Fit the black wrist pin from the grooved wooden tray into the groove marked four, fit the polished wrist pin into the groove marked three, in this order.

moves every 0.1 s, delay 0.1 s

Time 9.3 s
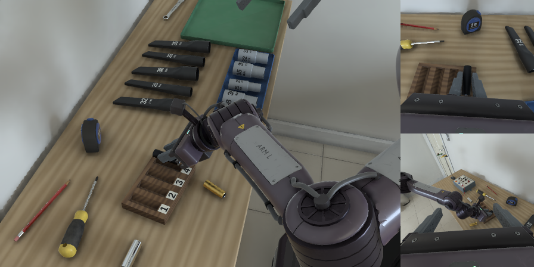C547 R528591411437546437435513575110e586594518 L480673401437572527540500592019e538597307

R502499499
hold
L501500500
L500504500
L500508499
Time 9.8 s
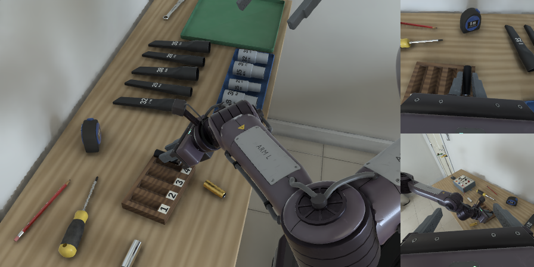C547 R528591411437546437435513575110e586594518 L481674401437572527540500592019e538597308

L501509499
L501508500
L501506500
L501503500499500500514
L501501500
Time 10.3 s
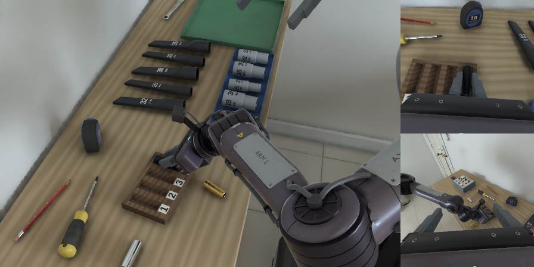C547 R528591411437546437435513575110e586594518 L481679401437572527540500592019e538599309

L501500500
hold
hold
hold
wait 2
L501488499500499501503
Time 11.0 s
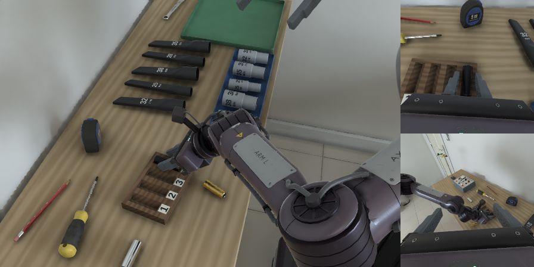C547 R528591411437546437435513574110e586594518 L481679401437573527540501592033e538599309

L500477496500496501500
L498475490500490500500
L496478484501485500500
L495485480500482500500
L495492478500481500500
